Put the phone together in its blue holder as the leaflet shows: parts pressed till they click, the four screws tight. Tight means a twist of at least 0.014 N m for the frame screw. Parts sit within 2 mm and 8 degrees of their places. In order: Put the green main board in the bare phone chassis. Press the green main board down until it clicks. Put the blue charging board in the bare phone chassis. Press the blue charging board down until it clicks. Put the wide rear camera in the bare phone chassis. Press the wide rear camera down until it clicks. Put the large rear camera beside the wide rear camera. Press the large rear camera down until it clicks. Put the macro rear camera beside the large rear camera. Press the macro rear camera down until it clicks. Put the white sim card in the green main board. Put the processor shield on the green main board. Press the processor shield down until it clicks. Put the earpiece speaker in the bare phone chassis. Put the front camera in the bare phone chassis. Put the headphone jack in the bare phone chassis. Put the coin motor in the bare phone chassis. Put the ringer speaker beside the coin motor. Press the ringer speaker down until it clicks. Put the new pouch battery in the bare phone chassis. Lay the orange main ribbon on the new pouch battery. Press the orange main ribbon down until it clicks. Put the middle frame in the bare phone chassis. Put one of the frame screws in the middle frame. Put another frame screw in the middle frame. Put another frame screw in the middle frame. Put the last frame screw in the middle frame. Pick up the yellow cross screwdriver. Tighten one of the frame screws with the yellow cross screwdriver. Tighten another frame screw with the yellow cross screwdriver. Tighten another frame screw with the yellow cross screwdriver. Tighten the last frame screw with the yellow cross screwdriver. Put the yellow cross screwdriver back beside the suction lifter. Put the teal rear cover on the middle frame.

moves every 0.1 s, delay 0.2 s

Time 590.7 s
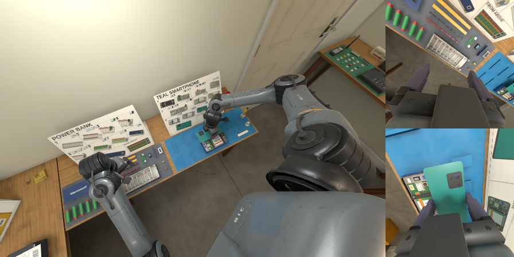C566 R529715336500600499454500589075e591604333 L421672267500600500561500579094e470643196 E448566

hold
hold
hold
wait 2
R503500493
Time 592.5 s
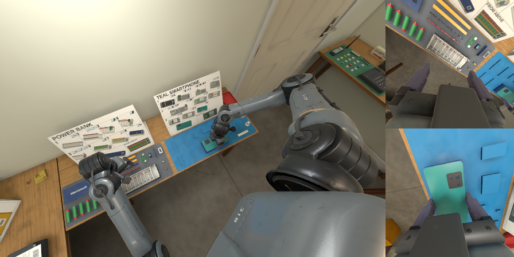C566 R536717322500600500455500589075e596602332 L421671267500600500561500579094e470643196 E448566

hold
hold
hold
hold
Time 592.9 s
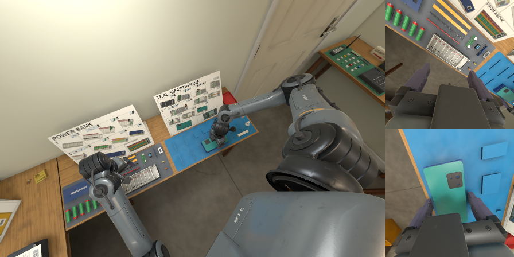C566 R536717322500600500455500589088e596602332 L421671267500600500561500579094e470643196 E448566

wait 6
R500494500
R500490500
R500493500
R500498500
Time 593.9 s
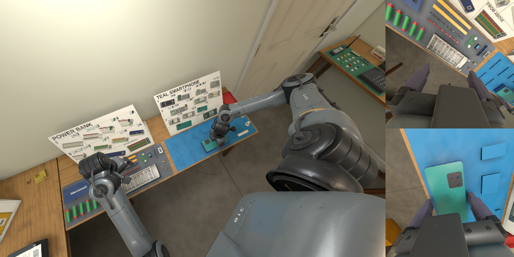C567 R536715322500600500455500589088e597601332 L421671267500600500561500579094e470643196 E448566

hold
R500500500500500500460
R500500500500500500460
R500500500500500500460
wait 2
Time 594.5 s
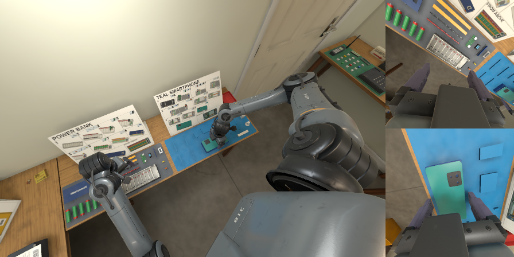C566 R536714322500600500455500589087e597601332 L421671267500600500561500579094e470643196 E448566

R500500500500500500460
R500500500500500500460
R500500500500500500460
R500500500500500500460
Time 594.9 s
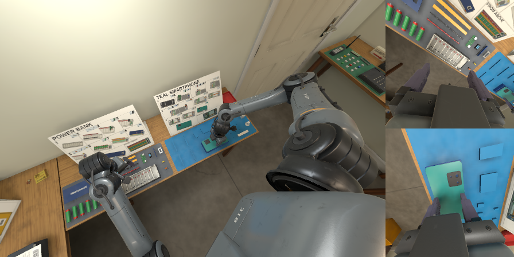C566 R536714322500600500455500589048e597601332 L421671267500600500561500579094e470643196 E448566

R500500500500500500460
R500500500500500500467
hold
hold
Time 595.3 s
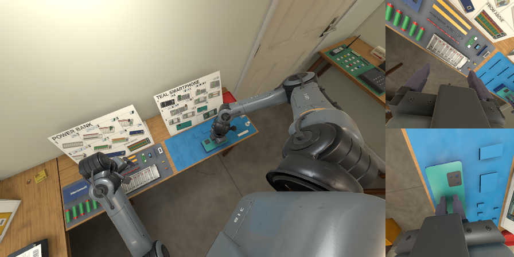C566 R536714322500600500455500589004e597601332 L421671267500600500561500579094e470643196 E448566

hold
hold
R500504499
R500508499
R500509499
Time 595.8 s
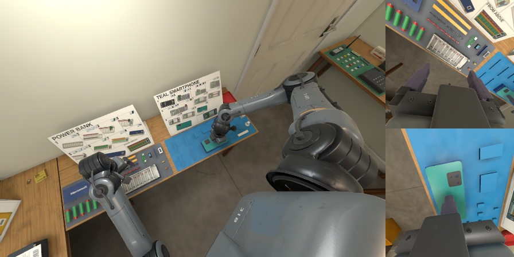C566 R536715322500600500455500589000e597601332 L421671267500600500561500579094e470643196 E448566

R501508500
hold
hold
hold
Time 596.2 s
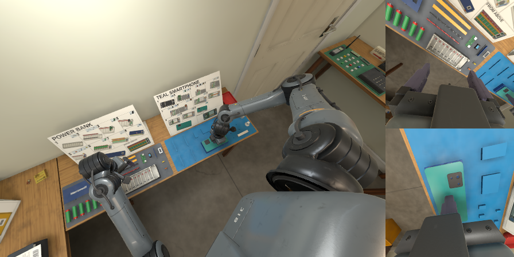C566 R536716322500600500455500589000e596602332 L421672267500600500561500579094e470643196 E448566

R500499500
R501490499500500500540
R501476498500500500540
R502465497500500500540
R505462491500500500540
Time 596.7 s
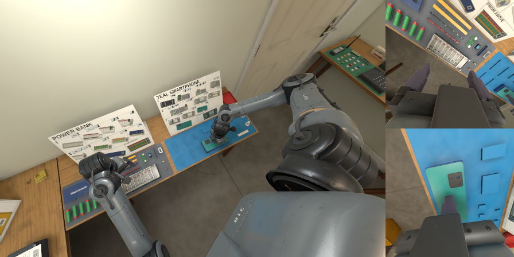C567 R537711321500600500455500589000e598599333 L421671267500600500561500579094e470643196 E448566

R507462485500500500540
R509462481500500500539
R510464481
R508472485
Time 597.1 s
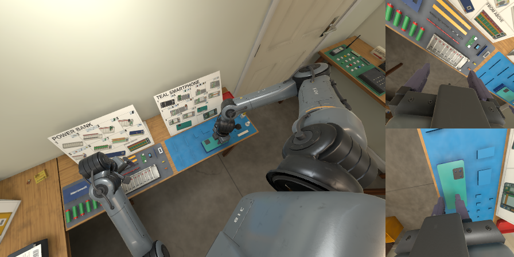C566 R539696317500600500455500589042e602589334 L421671267500600500561500579094e470643196 E448566

R505482490
R502491495
hold
R500500499
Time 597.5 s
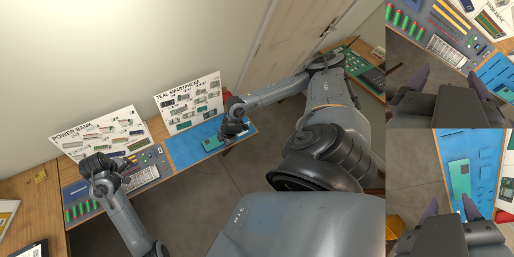C566 R542686311500600500455500589060e605583335 L421671267500600500561500579094e470643196 E448566

hold
hold
hold
hold
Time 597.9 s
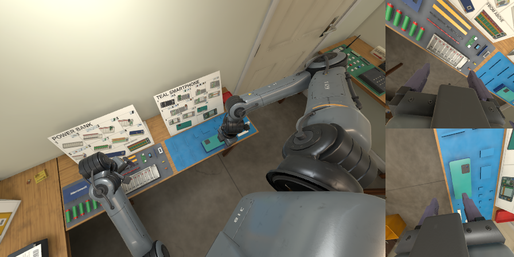C566 R542685311500600500455500589060e605583335 L421671267500600500561500579094e470643196 E448566

hold
hold
hold
hold
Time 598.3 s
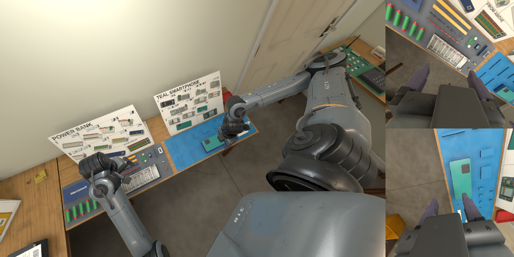C566 R542686311500600500455500589060e605583335 L421671267500600500561500579094e470643196 E448566

done
